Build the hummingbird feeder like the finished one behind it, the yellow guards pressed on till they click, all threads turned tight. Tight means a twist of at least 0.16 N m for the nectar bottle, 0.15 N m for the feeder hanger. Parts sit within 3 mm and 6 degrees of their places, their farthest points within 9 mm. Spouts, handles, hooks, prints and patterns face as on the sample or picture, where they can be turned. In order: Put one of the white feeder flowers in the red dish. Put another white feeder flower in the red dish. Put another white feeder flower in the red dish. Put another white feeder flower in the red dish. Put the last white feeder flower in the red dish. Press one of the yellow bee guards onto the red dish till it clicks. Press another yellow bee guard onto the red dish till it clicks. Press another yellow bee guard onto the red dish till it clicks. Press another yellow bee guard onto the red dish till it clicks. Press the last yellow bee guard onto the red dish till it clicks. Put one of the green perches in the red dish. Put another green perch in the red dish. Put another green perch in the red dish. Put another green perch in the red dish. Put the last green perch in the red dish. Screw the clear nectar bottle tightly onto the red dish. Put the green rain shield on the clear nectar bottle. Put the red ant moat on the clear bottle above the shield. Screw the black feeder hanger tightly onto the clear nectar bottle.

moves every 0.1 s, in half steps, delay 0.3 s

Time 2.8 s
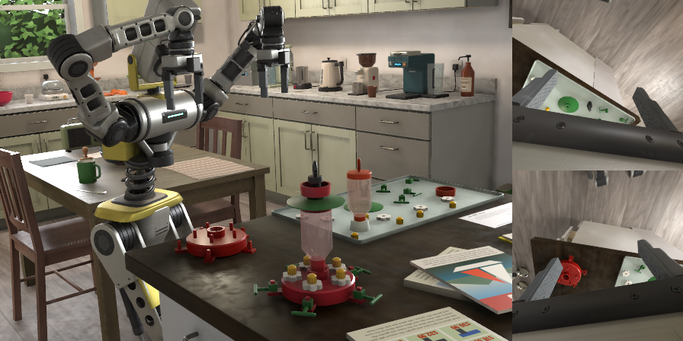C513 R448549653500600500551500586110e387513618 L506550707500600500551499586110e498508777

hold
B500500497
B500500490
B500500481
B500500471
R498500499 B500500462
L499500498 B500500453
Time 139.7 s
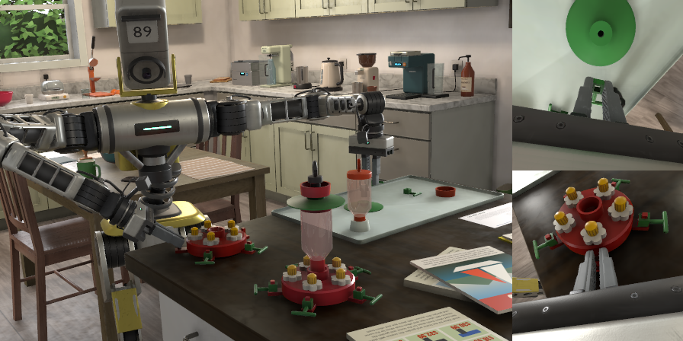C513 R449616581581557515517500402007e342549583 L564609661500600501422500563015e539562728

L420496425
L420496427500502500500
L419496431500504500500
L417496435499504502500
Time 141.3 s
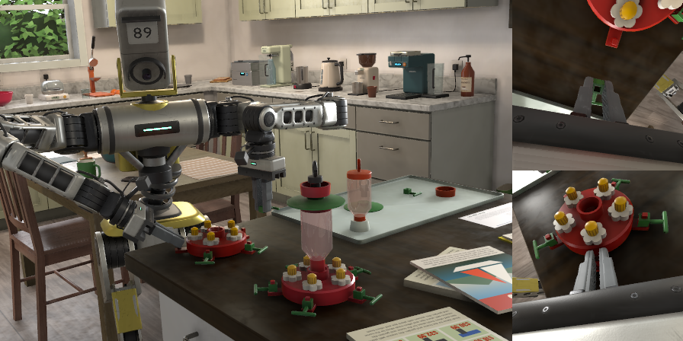C513 R449616581581557514517500402007e342549583 L490607603501600501428500570015e539558656

L490516493
hold
hold
hold
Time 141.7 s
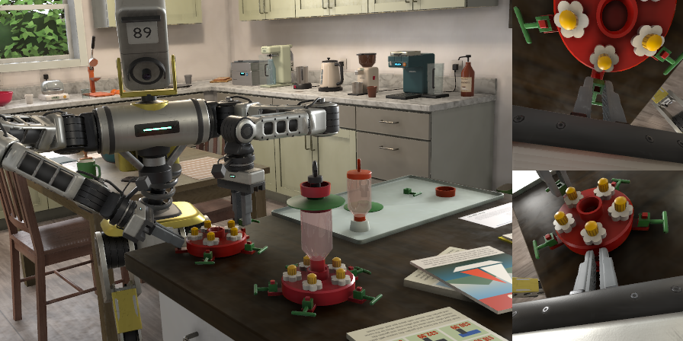C513 R449616581581557515517500402007e342549583 L482612598500600500430500571015e534560648

hold
hold
L501500502
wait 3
L501506498
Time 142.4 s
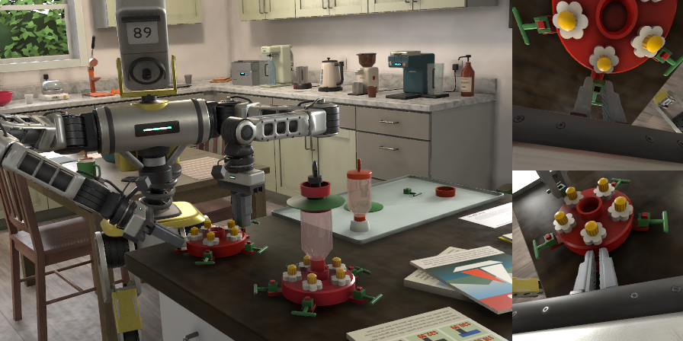C513 R449616581581557515517500402007e342549583 L482612598500600500430500571015e534560648

L501514498
L501518498
L500518500
L500522500
L500526500
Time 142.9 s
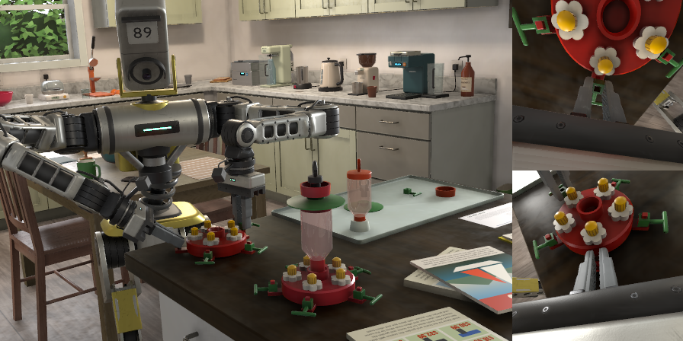C513 R449616581581557514517500402007e342549583 L482614598500600500430500571015e534561648

L500526500
L500524500
L500518500
hold
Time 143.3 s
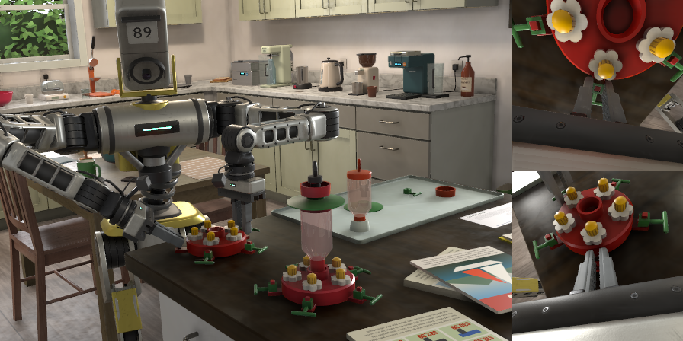C513 R449616581581557514517500402007e342549583 L482618598500600500430500571015e534563648

hold
L500508500
L500502500502500501510
hold
L500502500
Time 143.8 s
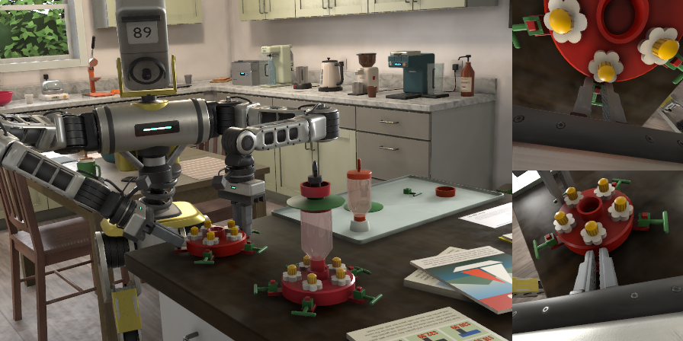C513 R449616581581557514517500402007e342549583 L482618598500600500430500571015e534563648

hold
hold
hold
hold
hold
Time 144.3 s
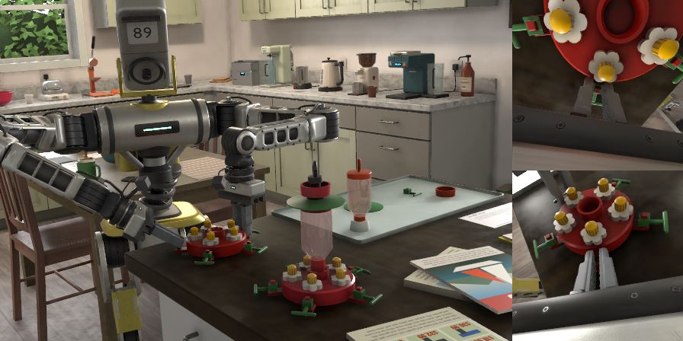C513 R449616581581557515517501402007e342550583 L482618598500600500430500571020e534563648

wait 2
R500500500499500502524 L500484500
R498500499 L502468501500498500500
R490494499 L506460506500496500500
R480488498 L517462513500490500500
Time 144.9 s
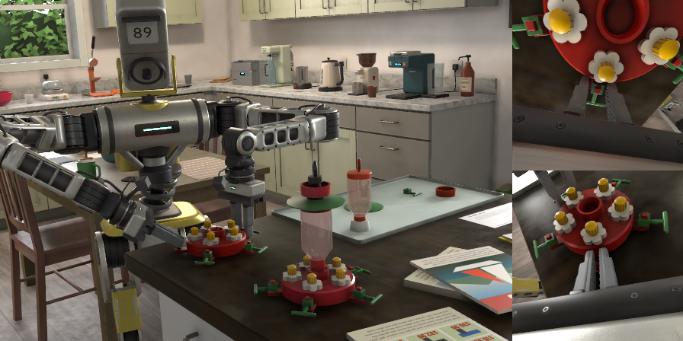C513 R449616581581557515518501402025e342549583 L482617598500600501430499571025e534563648

R468486503 L541468529500482500500
R459488511 L563476546500474500500
R449494524 L577484557500470500500
R442502532 L582490561500468500500e540492596
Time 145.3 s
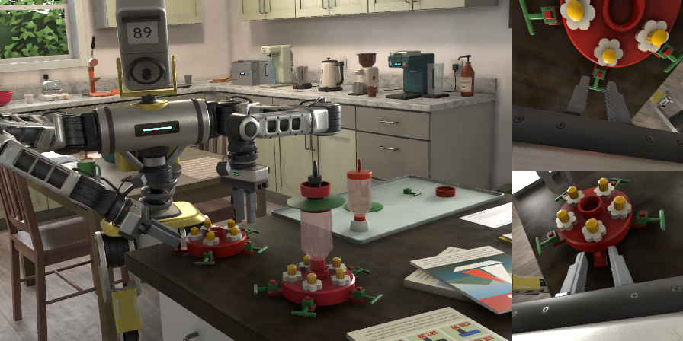C513 R445614580581557514517500402031e338548585 L487609601500600500424500565025e537559653

R438508538e438512540 L584492561500466500500
R439510542e431526548 L586496562501466498500
R441512543500500500500e431530554 L586498562502468499500
R445510537e436534558 L584496561502468501500
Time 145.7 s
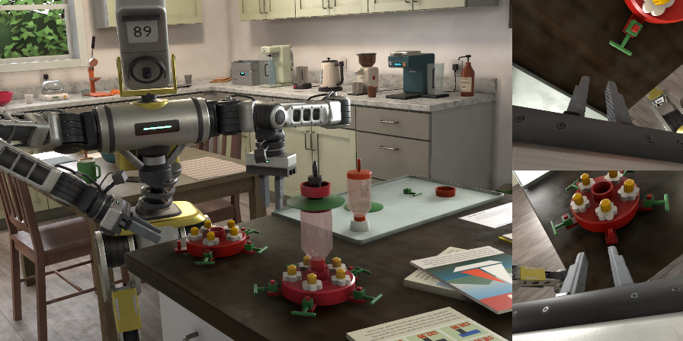C513 R432614587581557514517500402031e326548592 L505606614499600499411500545025e546558674

R458508529e451536550 L584498561500466500500
R473506521e468530536 L586500562501466498500
R487502509e484512518 L586502562501466498500
L586502562500468500500
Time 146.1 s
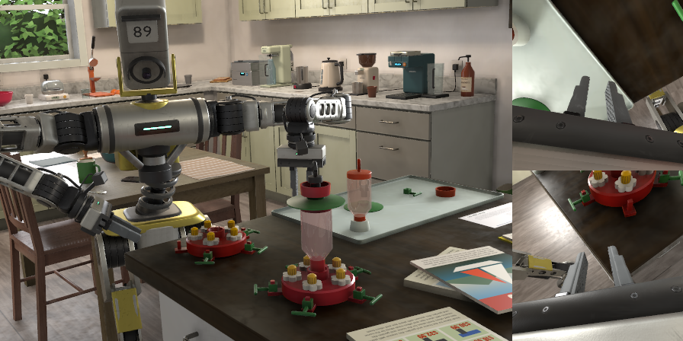C513 R421616595581557514517500401031e312556605 L523605628499600500402499521025e548560695

R500500500 L586502562500468500500
L586502562502466499500
L584504561502466499500
L584504561500468500500
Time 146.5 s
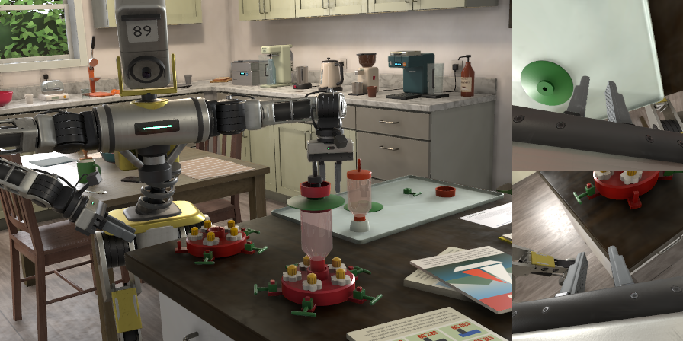C513 R419616596581557514517500402031e310557607 L542606641499600499400499495025e545561714

L586504562500468500500
L586504562501466498500e486506531
L586506562501466498500e490506524
L584508561500468500500e493502517
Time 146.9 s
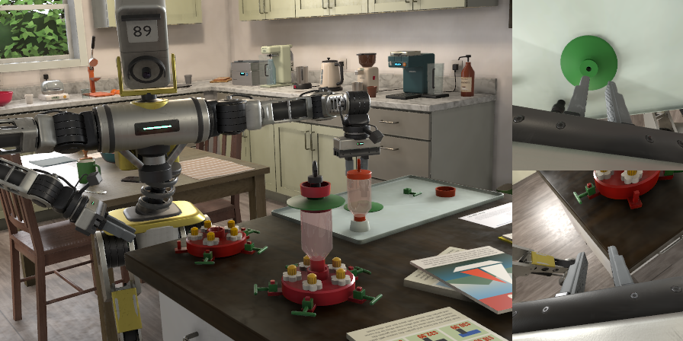C513 R419616596581557514517500402031e310557607 L561607655499600500405499470025e541561724

L584510561501468498500e495500509
L584512559501466498500e499500502
L579516557501468498500e503500497
L570520551501472498500e507500492
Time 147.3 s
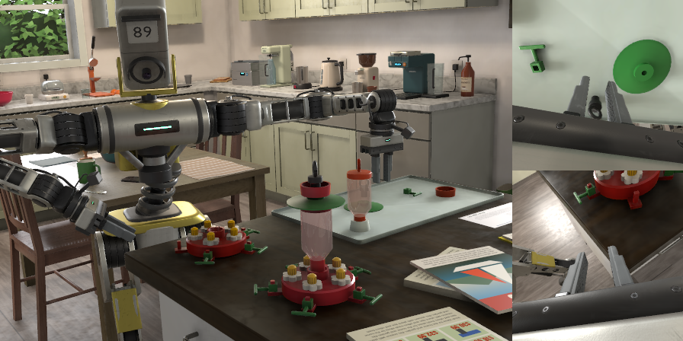C513 R419616596581557514517500402031e310558607 L580608669500600500415500447025e539562728

L550524534501478498500
L530524519500486500500
L512514508
L504504501501498498500
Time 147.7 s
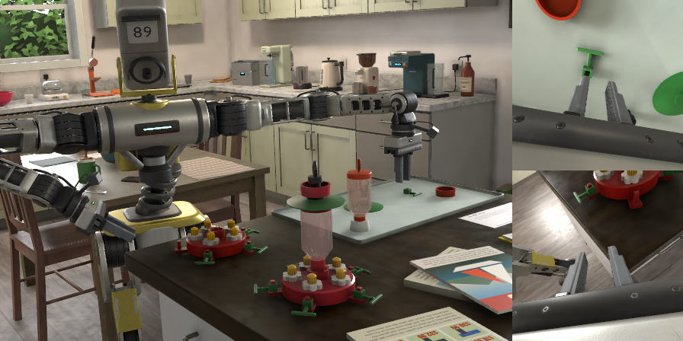C513 R419616596581557514517500402031e310558607 L595612680500600500429500430025e540562726

hold
hold
L498510501500502500500
L496522501500504500500
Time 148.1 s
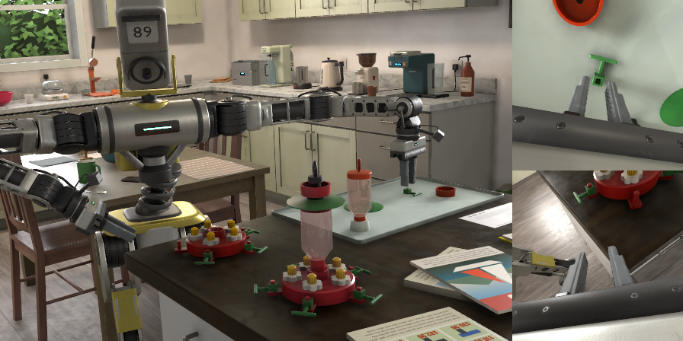C513 R419616596581557514517500402031e310558607 L596614681500600500431500428025e540562726

L496526499
L498522499
L500514500
hold
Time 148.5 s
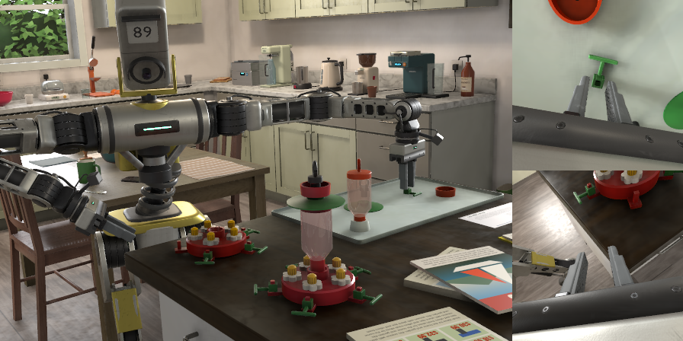C513 R419616596581557514517500402031e310558607 L596618681500600500429500429025e540562726

hold
L501500498500500500482
hold
L500500500
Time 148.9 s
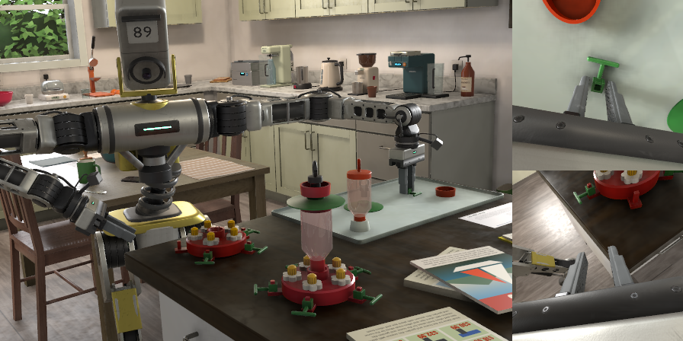C513 R419616596581557514517500402031e310558607 L596620681500600500429500429025e539562726

hold
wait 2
L498482499500504500500
L495464496500508500500
L477448485500518500500
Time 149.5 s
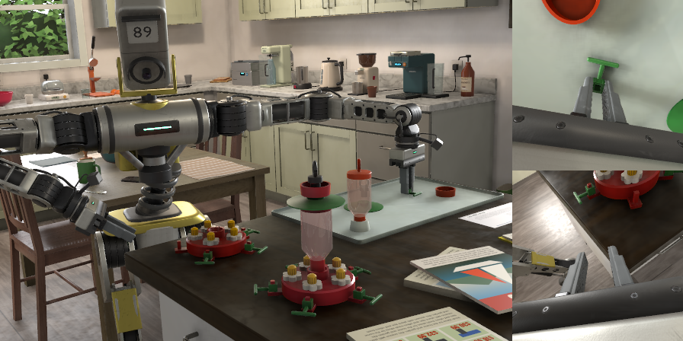C513 R419616596581557514517500402031e310558607 L596620681500600500429500429015e540562726

L457438470500528500500
L438442458500532500500
L423452449499534502500
Re498500499 L417462443499536502500e501506496
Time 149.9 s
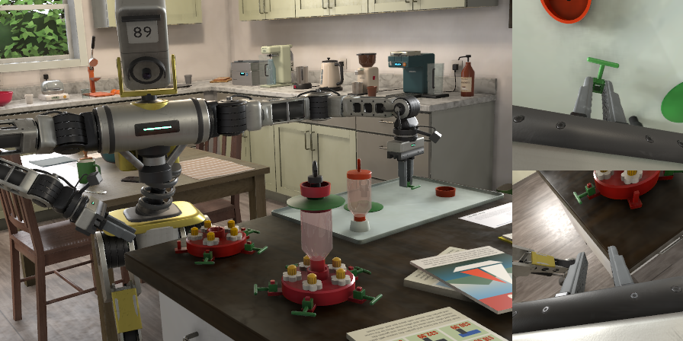C513 R419616596581557514517500402031e310558607 L592611678500600500423500437015e539562728

L413470442499536502500e505506489
L412478440501534502500e509502484
L412482440502534501500
L412484440500536500500
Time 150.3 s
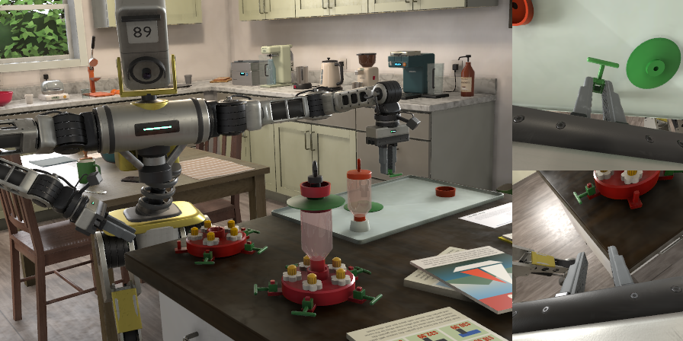C513 R419616596581557515517500402031e310558607 L576601667501600500409501459015e539562727

L409486441499536502500
L410488439499536502500
L412492440499534502500
L412492440499534502500
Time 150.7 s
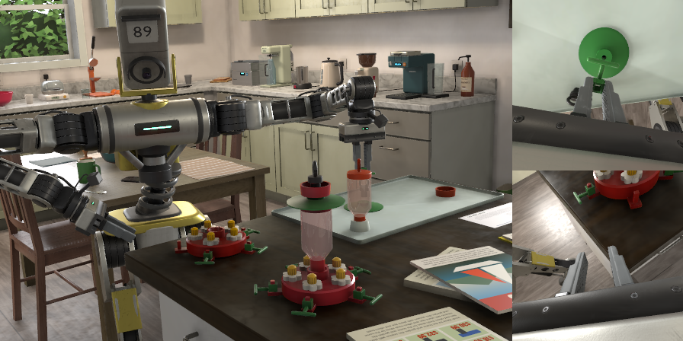C513 R419616596581557514517500402031e310558607 L556597654501600500401501485015e542561721

L412492440499536502500
L412494440500536500500
L412496440500534500500e511486416
L411496442499534502500e505480414
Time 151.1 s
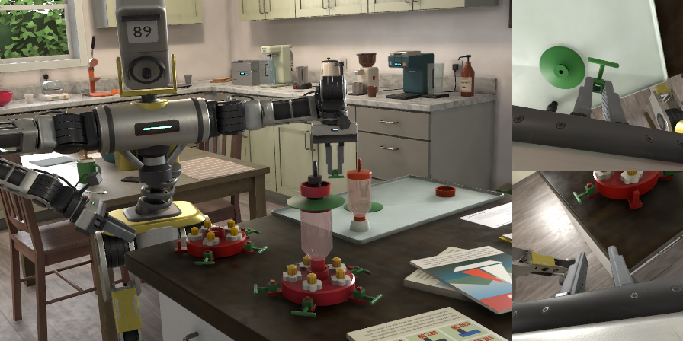C513 R419616596581557514517500402031e310558607 L537595641500600500401500512015e546560707

L411496442499536502500
L412498440500536500500
L412500438500534500500
L412500440499534502500
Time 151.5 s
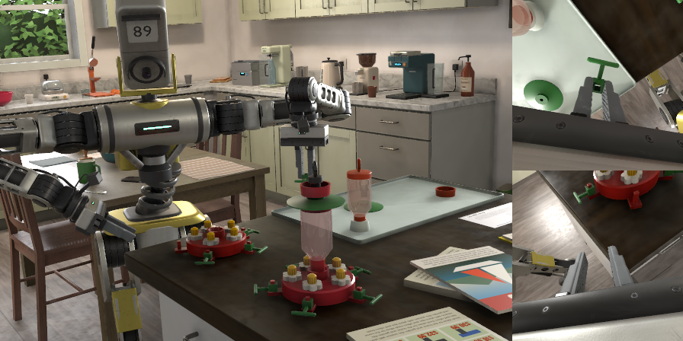C513 R419616596581557514517500402031e310558607 L517594628500600500408500538015e548556687

L411500442499534502500
L412504440498536499500
L412506440498536499500e451492406
L412508440499534502500e445492412
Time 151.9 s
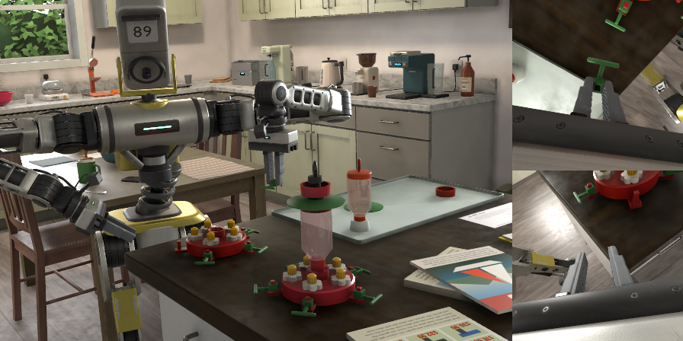C513 R419616596581557514517500402031e310558607 L497594614500600501421500561015e543554664

L412508440499534502500e438494416
L411514442500536500500
L411518442498536499500
L415524443498536501500
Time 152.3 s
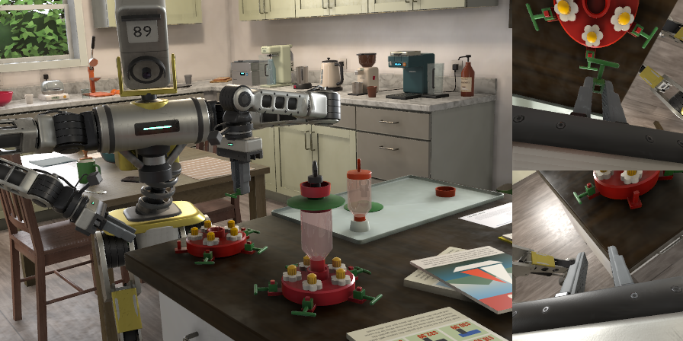C513 R419616596581557514517500402031e310558607 L478595601500600501440500580015e530553644

L419532444498534501500
L428546449500532500500
L441556459500530500500
L466552475498524501500
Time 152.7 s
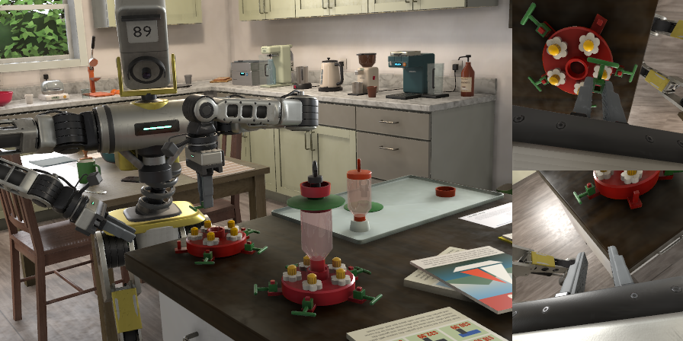C513 R419616596581557514517500402031e310558607 L458599588500600500464500593015e514555629

R500500500 L486540490498516501500
L497522497
L501506498500502500500
hold
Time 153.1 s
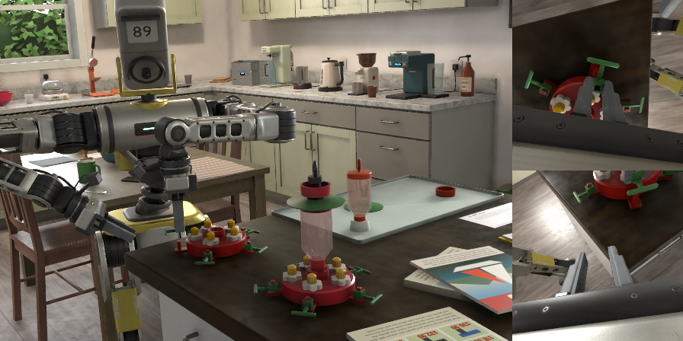C513 R419616596581557514517500402031e310558607 L447610581500600500484500599015e505560624

hold
L502504501
L502510499
L501514498
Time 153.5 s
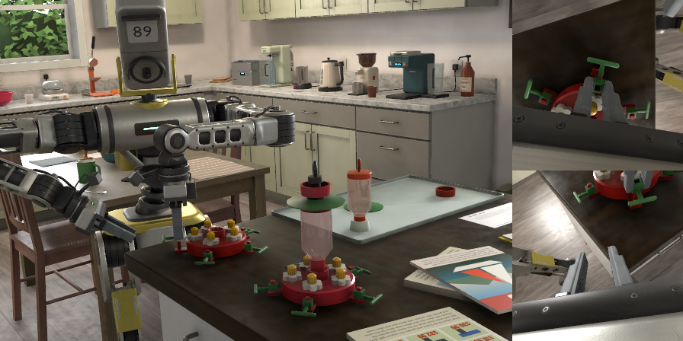C513 R419616596581557514517500402031e310558607 L447612580500600500486500599015e505561624

L501512498
L500508500
hold
hold
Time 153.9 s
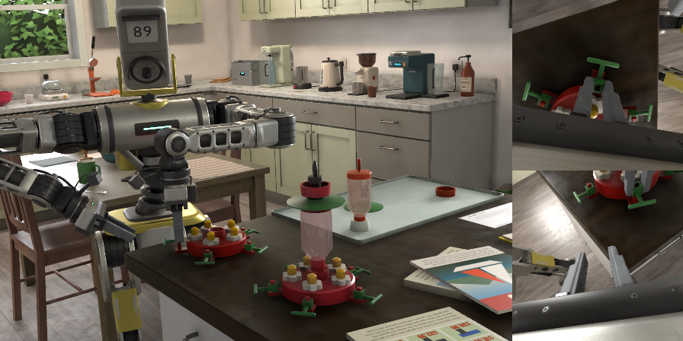C513 R419616596581557514517500402031e310558607 L447614580500600500486500599015e505562624

hold
L502502501
L502500501500500500510
hold
hold
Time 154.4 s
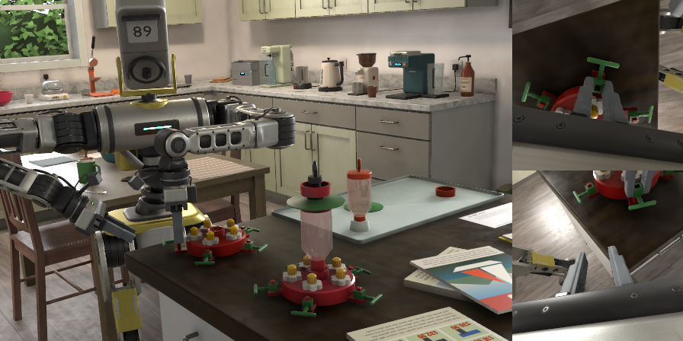C513 R419616596581557514517500402031e310558607 L447614580500600500486500599015e505562624

hold
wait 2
L500488500
L502474501
L506464502499496502500
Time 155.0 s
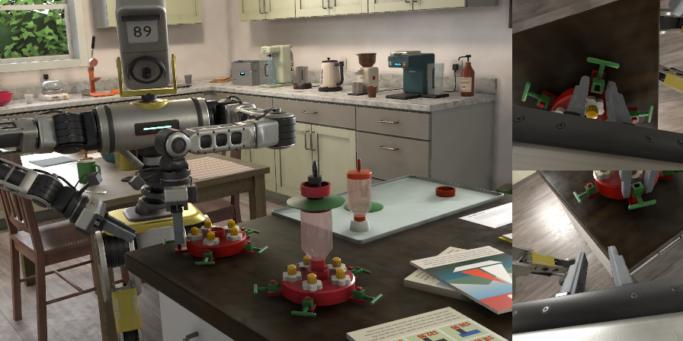C513 R419616596581557514517500402031e310558607 L447614580500600500486500599025e505562624

R502500499 L516464503498490508500
R509496492 L537470503496484513500
R517492484 L555478506497478518500
R533484474500502500500e526492468 L563486507497476518500
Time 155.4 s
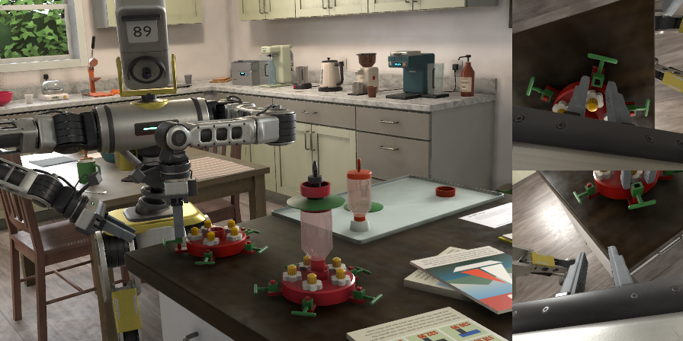C513 R419616596581557514517500402031e310558607 L448608580499600499484501599025e508559625

R544478465e538494459 L561494506497478518500
R550476459e541492456 L544504505496482513500
R551474457500502500500e546494458 L528512504497488510500
R548474458 L512518502
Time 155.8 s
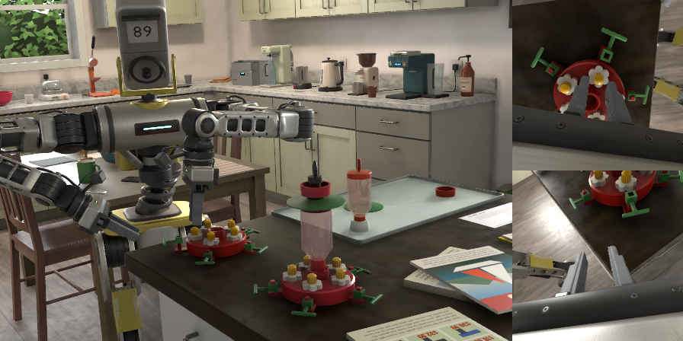C513 R424613592581557514517500401031e316556600 L460604582487599495468501595025e522561635

R546476460 L502522499
R537482469500502500500 L501522498
R525488480 L500520500
R511494491 L499512502
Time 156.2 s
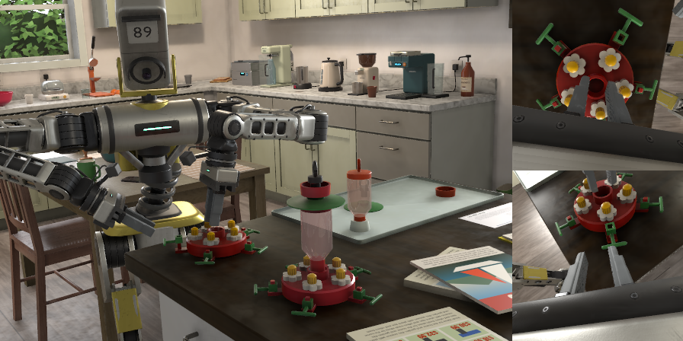C513 R435608583581557513516500401031e325554592 L465607582481598492461500592025e526564638

R503500497
hold
hold
R512510502
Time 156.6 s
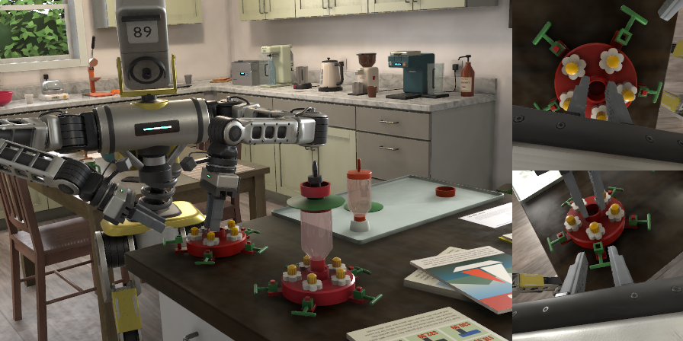C513 R440606579581558513515500401031e329553590 L465609582481598491461501592024e526565638

R524518503
R530522503
R530522503
R528520504
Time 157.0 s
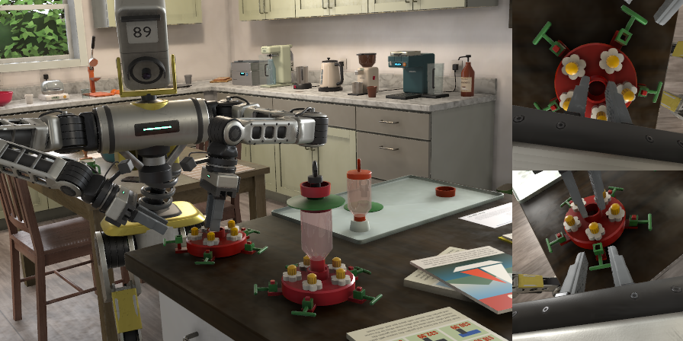C513 R443608579581558513515500401031e331553588 L465609582481598491461501592024e526565638

R522514503
R513508500
hold
hold
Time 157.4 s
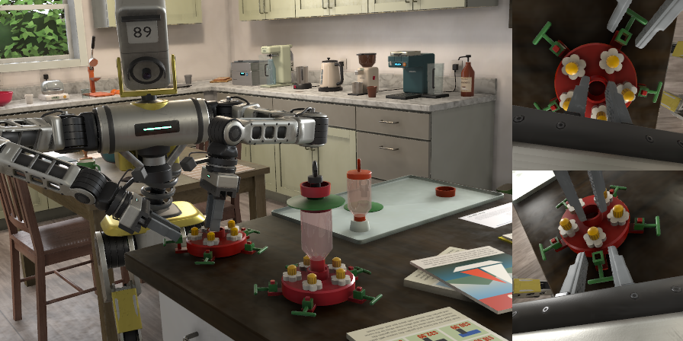C513 R448612580581558512515500401031e338553584 L465609582481598491461501592024e526565638

R500500500500500500469
hold
hold
hold
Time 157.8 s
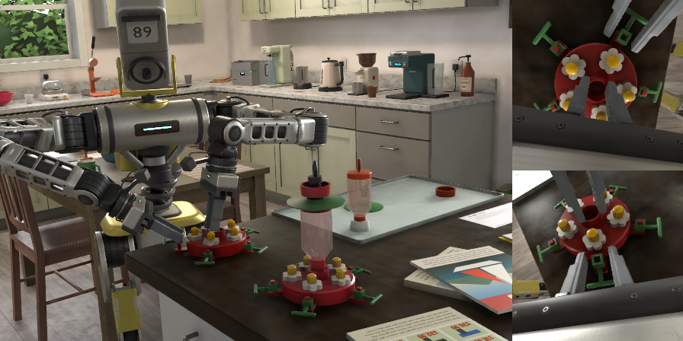C513 R449612580581558512515500401026e338553584 L465609582481598491461501592024e526565638

R500502500
R500508500
R500514500
R500522500
R501526498
R501528498
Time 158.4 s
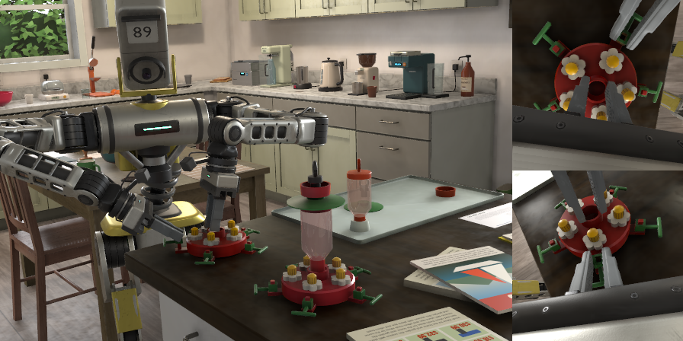C513 R449612580581557512515500401015e338554584 L465609582481598491461501592024e526565638

R501526498
R501520498
R501514498
R501508498 L500504500502500501500
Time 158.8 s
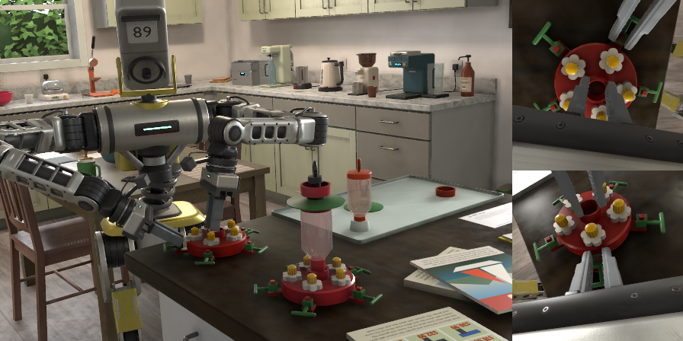C513 R449616580581557512515500401015e338557583 L465609582481598491461501592024e526565638

R500502500 L500498500
R500500500 L500496500
hold
hold
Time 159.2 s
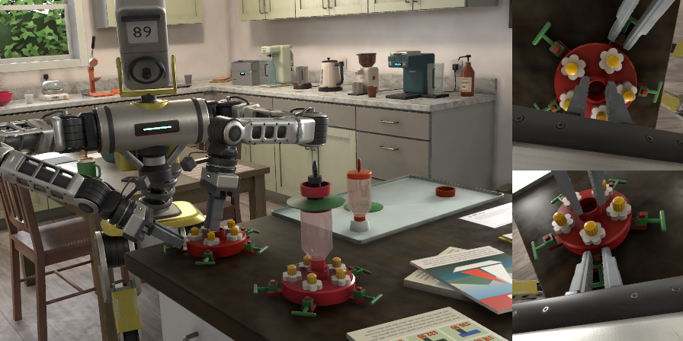C513 R449616580581557512515500401015e339556583 L465609582481598492461500592025e526565638

hold
L502484501500496500500
L510468503502488499500
L535454509504474499500
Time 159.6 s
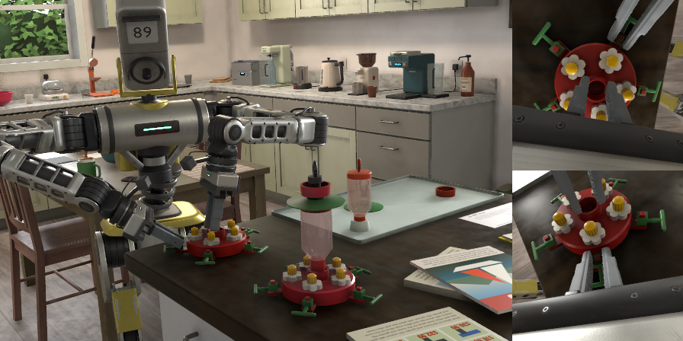C513 R449616580581558512515500401015e339556583 L465608582481598492461500592025e526564638

L562448517504460499540
L582448521505452497540
L589454525507450496532
L592458526509448499500
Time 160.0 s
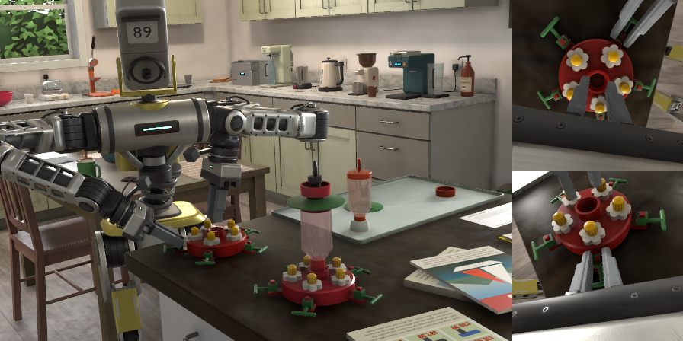C513 R449616580581558512515500401015e339556583 L471600583482598491448498586025e529560642

L597458525509448499500e534476554
L599462526507448496500e528472552
L596464527507448496500e524478551
L598466528507448498500e519488541
